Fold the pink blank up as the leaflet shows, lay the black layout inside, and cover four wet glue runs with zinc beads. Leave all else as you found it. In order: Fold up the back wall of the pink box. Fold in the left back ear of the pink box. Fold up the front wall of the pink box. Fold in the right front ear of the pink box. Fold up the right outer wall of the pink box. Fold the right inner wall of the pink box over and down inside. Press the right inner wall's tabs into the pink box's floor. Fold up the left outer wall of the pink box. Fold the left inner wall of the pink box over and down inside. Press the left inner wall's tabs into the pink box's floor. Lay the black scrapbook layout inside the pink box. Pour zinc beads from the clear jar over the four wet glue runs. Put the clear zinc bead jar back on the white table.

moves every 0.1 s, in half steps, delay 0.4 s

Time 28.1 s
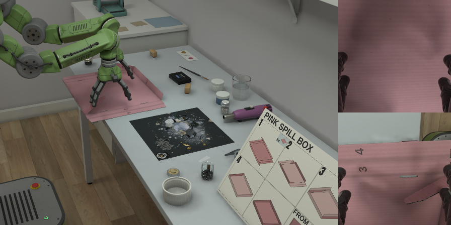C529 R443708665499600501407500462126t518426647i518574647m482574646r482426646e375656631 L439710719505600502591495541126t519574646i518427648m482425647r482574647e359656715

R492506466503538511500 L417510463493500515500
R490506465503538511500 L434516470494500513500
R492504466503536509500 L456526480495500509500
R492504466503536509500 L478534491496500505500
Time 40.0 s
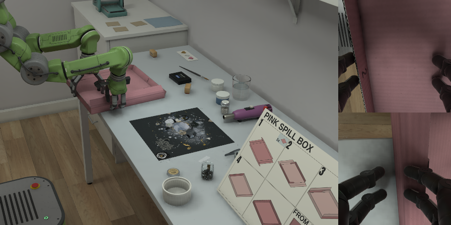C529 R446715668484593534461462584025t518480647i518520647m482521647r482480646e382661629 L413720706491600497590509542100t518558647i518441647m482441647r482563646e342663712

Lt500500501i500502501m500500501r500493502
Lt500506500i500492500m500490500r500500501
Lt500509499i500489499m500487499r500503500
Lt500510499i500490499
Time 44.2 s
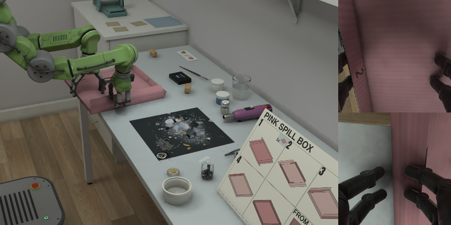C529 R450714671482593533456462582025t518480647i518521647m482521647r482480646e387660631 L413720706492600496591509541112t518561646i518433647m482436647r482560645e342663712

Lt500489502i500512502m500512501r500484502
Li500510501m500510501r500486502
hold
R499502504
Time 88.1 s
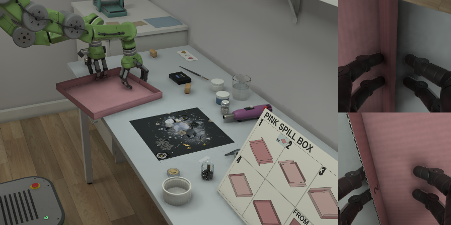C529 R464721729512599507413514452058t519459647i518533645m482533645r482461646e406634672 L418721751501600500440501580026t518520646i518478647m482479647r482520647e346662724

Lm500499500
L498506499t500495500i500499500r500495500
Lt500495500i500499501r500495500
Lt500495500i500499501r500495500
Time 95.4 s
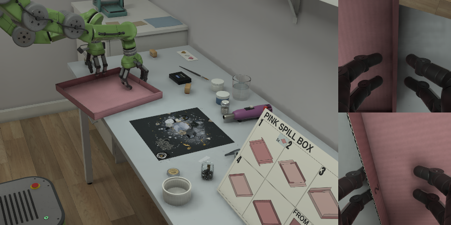C529 R464721729512599507414514452057t519460647i518533645m482534645r482463647e406634672 L418714750501600500440500580030t518522647i518476647m482477647r482522646e346661724

hold
Lt500495500i500506500m500506500r500495500
Lt500495500i500506500m500506500r500495500
Lt500495500i500506500m500506500r500495500
Lt500495500i500506500m500506500r500495500
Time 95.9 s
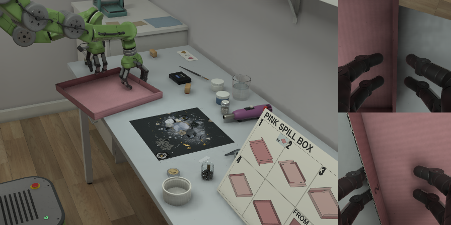C529 R464721729512599507414513452057t519460647i518533645m482534645r482463647e406634672 L418713750501600500440500580025t518520647i518479647m482480647r482520647e346660724

Lt500495500i500506500m500506500r500495500
Lt500495500i500506500m500506500r500495500
Lt500495500i500506500m500506500r500495500
Lt500495500i500506500m500505500r500495500
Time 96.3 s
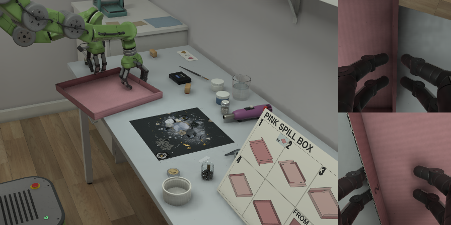C529 R464721729512599507414514452057t519460647i518533645m482534645r482463647e406634672 L418713750500600500440500580011t518514647i518486647m482487647r482514647e346660724

L500504500t500496500r500495500
L500510500t500496498i500507497m500507497r500494498
L500514500t500487493i500521489m500520489r500481490
L501516498t500482491i500527485m500527485r500475486
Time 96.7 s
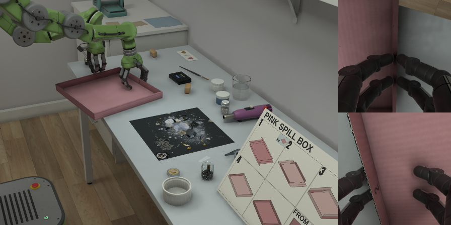C529 R464721729512599507414514452057t519460647i518533645m482534645r482463647e406634672 L418713750501600500440500580000t518507647i518493647m482494647r482508647e346660724

L498522499t500486493i500522488m500522488r500479488
L498528499t500486493i500523487m500523487r500477488
L498532499t500485492i500524486m500524486r500476487
Lt500484491i500526485m500525485r500475486
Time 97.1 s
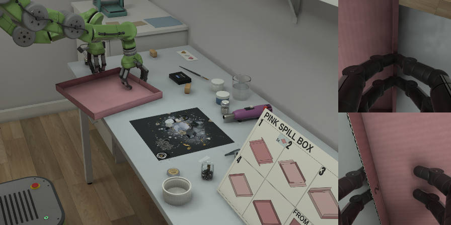C529 R464721729512599507414514452057t519460647i518533645m482534645r482463647e406634672 L418715750501600500440500580000t518504645i518496646m482496646r482506646e346661724

L497532501t500483491i500528484m500526484r500474485
Li500529483m500528484r500473485
Lt500482490i500530481m500529482r500472483
Lt500481489i500531480m500530481r500471482
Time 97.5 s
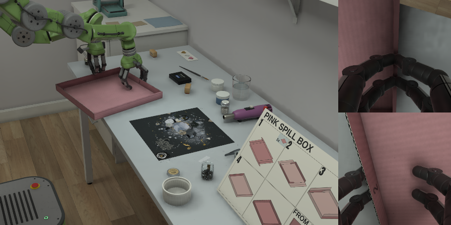C529 R464720729512599507414514452057t519458647i518532645m482532645r482463647e406634673 L418715750502600501440500580000t518504645i518494647m482496646r482506646e346661724

Lt500480489i500532480r500470482
L496526499t500480488i500533478m500532479r500469480
R497520497 L495516496t500479487i500534477m500533478r500468479
R501518496501502496500 L501510498t500478487i500535476m500534477r500467478
R510516495504502493500 L515508501497502503500i500536475m500535476r500465477
R521514492506504487500 L532508506499506502500t500477486i500537474m500535475r500464476
R534514492510504482500 L549508512499510502500t501476485i500538473m500536474r500463475
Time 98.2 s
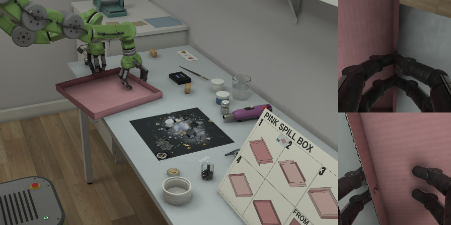C529 R464720729512599507413514452058t519459647i518533645m482534645r482463647e406634672 L418715750501600501440500580000t518504645i518494647m482496646r482507646e346661723

R542514493511504478500i500502501 L559508513500512500500t501475484i500539472m500537473r500463474
R544514493512504477500 L563508514500512500500i500539471m500538472r500462473
R544514493512504476500 L563508514498512499500t500473483i500540470m500539471r500461472
R544514493512506476500 L563508514498512499500t500473482i500541469m500540469r500460471
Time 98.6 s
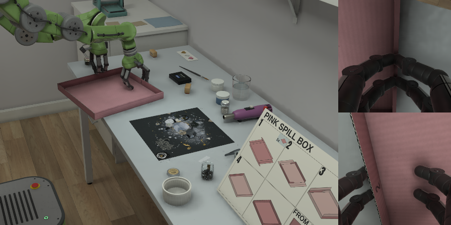C529 R469719729521597511414524455059t519460647i518535646m482535646r482463647e405637670 L425715752500600501443499582000t518504645i518495647m482496646r482507646e352659725

R544514493512506476500 L563508514500512500500t500472481i500542467m500540468r500459469
R542514493512504476500 L561508511500512500500
R540512492509504478500t500497500i500506501m500508501r500496500 L558508510500512500500
R537512491509504480500i500508502m500510501 L552508508498510499500
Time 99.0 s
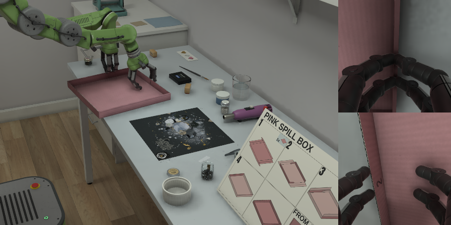C529 R478718729533593517417537459059t519460647i518536645m482535646r482462647e404641667 L436715755500600500450500586000t518504645i518495647m482496646r482507646e364652729

R502502501500500500500t500496500i500511502m500513501r500495500 L502500501500500500500
R485504501i500512502m500514501
Ri500513501m500515500 L485502495
Ri500512501m500513500
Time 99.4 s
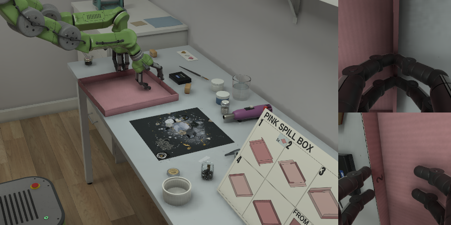C529 R487718728547586521422552465059t519460647i518535645m482533646r482460647e404643665 L448715757500600500456500590000t518504645i518495647m482496646r482507646e377642733

Ri500513501m500513500
Ri500512500m500512500
R505514491502502494500i500512500 L515504501500504500500
R521520486507504485500 L541506505498510499500
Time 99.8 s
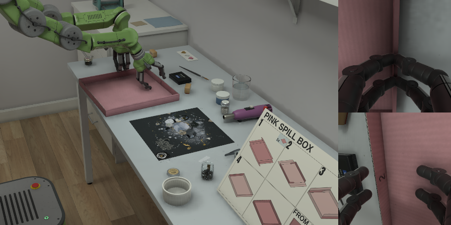C529 R486717729544587520421549463065t519458647i518539647m482540646r482458647e404643665 L446715757500600501455499589000t518504645i518495647m482496646r482507646e373645732

R522508484507504483500 L545492504498510499500t500476485i500537473m500536473r500463474
R513490487m500508501 L527470502t500486493i500523487m500522487r500477487
R502468492 L513446500t500504500i500500498m500498498r500499498
R496448492i500505500m500504501 L501436498501502498500t500511501i500491500m500489501r500508501
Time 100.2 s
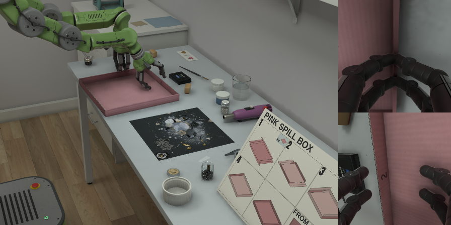C529 R488716729549584522423553466069t519458647i518543646m482544646r482458647e403643664 L449715757500600500457500590000t518504645i518495647m482496646r482507646e378641733

R481442488i500496500m500495500 L490442497502504501500t500507501i500494500m500492501r500505501
R466448481500500500500i500499500m500499500r500501500 L486448498503508503500t500507501i500493501m500493501r500506501
R450458473497500503500t500503500i500495500m500496500r500503500 L484462499507514504500t500504500i500495500m500495500r500505500
R436464465496498505500i500495500m500495500 L481474500510522508500t500509500i500491500m500491500r500510500
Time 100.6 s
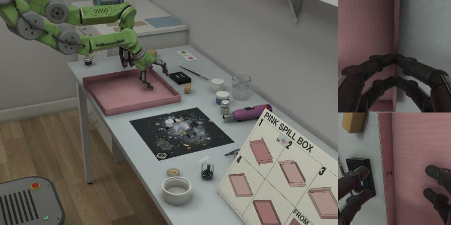C529 R490709727552582523424557467077t519458647i518551647m482551647r482458647e400646661 L454705758500600500460500592003t518510646i518491646m482491646r482509646e380638733

R421470458498498508500t500504500i500490500m500490500r500504500 L479484500512528508500t500509500i500490500m500490500r500510500
R413472451497500510500t500505499i500493499m500493499r500508499 L475490500514532509500t500504500i500496500m500495500r500504500
R409470450495500509500t500515497i500481497m500481497r500521496 L471492499516534509500t500502500i500496500m500497500r500503500
R407470449496500507500t500503500i500497500m500497500r500502500 L471492499516534509500t500503500i500496500m500496500r500504500
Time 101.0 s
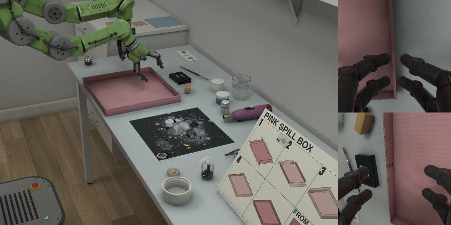C529 R480701722550583522424555466071t519460647i518546647m482547647r482460647e392651655 L451698758498600505469495595015t518517647i518485646m482485647r482515647e378638732

R409472450495500509500t500500501i500499501m500499501r500500501 L471494499516534509500r500504500
R409474450495500509500t500498501i500501501m500501501r500496502 L471494499516534509500t501500500i500499500m500499500r500501500
R410472452495500509500t500502500i500497500m500497500r500503500 L471494499516534509500t500502500i500497500m500497500r500503500
R409472450495500509500t500510498i500485497m500485497r500514497 L472494501516534509500t500502500
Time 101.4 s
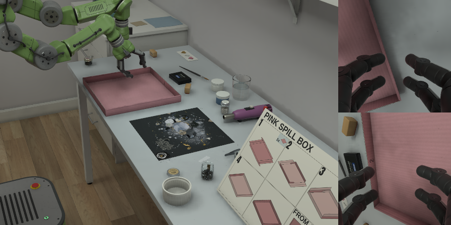C529 R462695711546586521421551465046t519470645i518532645m482532645r482473645e380656644 L445696758494598516493483598028t518522647i518478647m482478647r482522647e374641728

R420476455495500509500t500501500i500499500m500499500r500501500 L473494500516534509500
R436482464496500507500i500500501m500500501r500497501 L471492499516534509500
R459488478 L477494499512526508500
L489498501507512504500
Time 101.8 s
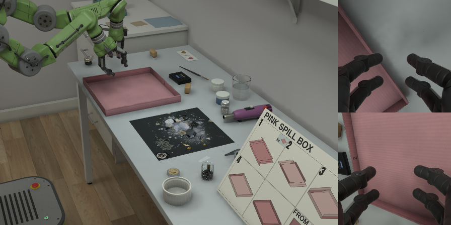C529 R441688700541589519419545463039t519472646i518528645m482528645r482475645e368657634 L439695759494595530523472593035t518526647i518474647m482474647r482526647e369645724

R496500499r500498500
R500500500499500502500
hold
hold
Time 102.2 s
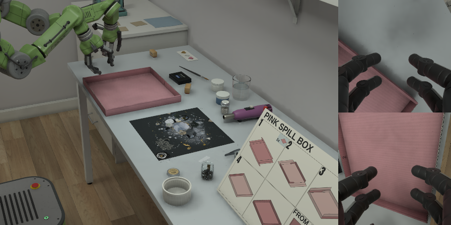C529 R434686696539590518418543462046t519469646i518531647m482531647r482470647e364657629 L435693759495592538537466586036t518526647i518474647m482474647r482526647e364647722

hold
hold
R496500501 L496498499
L496498499
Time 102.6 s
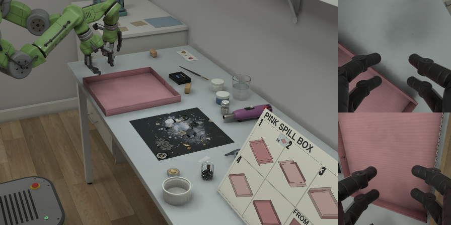C529 R434686696538591517417542462046t519469646i518531647m482531647r482469647e364656629 L436694759495592538537466587036t518526647i518474647m482474647r482526647e364647722

R498500499 L496498499
hold
hold
B500499500
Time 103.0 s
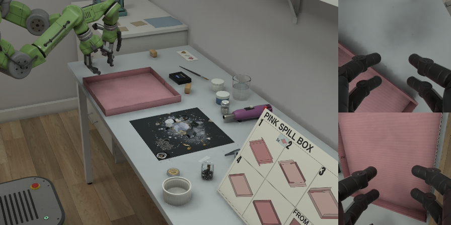C529 R434686696538591517417542462046t519469646i518531647m482531647r482469647e364656629 L435694759495592538537466587036t518526647i518474647m482474647r482526647e363647722

B499495500
B497486500
B494476499
B492466499
B490458499
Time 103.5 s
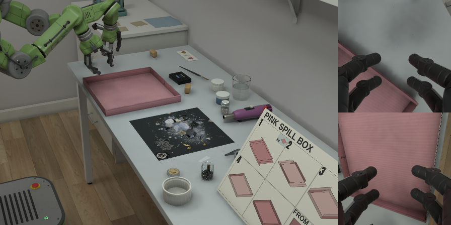C529 R434686695538591517417542462046t519469646i518531647m482531647r482469647e364656628 L435694759495592538537467587036t518526647i518474647m482474647r482526647e364647721

B489451499
B487445498
B486440498
B485437499
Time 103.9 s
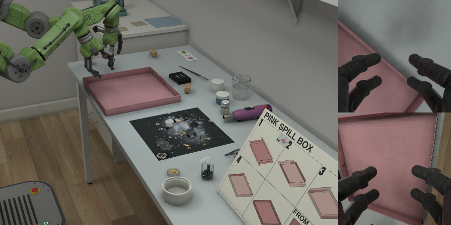C529 R436686682538591517417542462046t519469646i518531647m482531647r482469647e366656615 L438694745495592538537467587036t518526647i518474647m482474647r482526647e366647707

B485436499
B485435498
B485437498
B486440498
